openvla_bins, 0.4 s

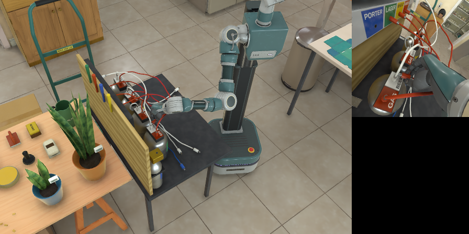R -108 16 1808, -19 71 68, -54 -65 53, 10, tips 15 33 125, 25 58 126, 7 58 125, -10 43 56, -22 42 51. Base. Camera 2334, 1 -64 -77

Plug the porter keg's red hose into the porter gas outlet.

129 124 124 128 128 128 1 128 128 128 128 128 128 128 128 128 128 128 128 128 128 128 128 128 128
